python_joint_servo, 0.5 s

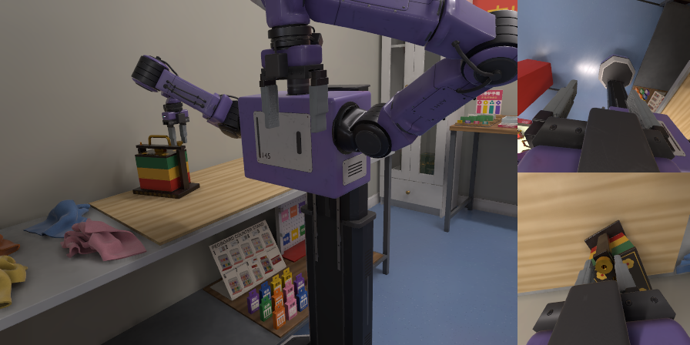R joints 128 26 -105 108 85 -91 161, 45 -649 235, 0 0 -100, 100 1 0, 39. L joints 159 59 62 114 4 -135 104, 350 240 409, 0 0 -100, 0 -100 0, 94. Torso joints 731. Base. Camera 831 660 510, -65 -70 -28, -72 69 -8
right.servo_j([2.241, 0.453, -1.829, 1.891, 1.489, -1.591, 2.814])
right.gripper.move(0.039)
left.servo_j([2.776, 1.024, 1.076, 1.998, 0.075, -2.362, 1.816])
left.gripper.move(0.094)
torso.move(0.731)
base.move(0.000, 0.000, 0.000)

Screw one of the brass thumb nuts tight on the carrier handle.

right.servo_j([2.262, 0.447, -1.828, 1.890, 1.463, -1.573, 2.045])
left.servo_j([2.779, 1.022, 1.075, 1.994, 0.079, -2.365, 1.816])
torso.move(0.730)
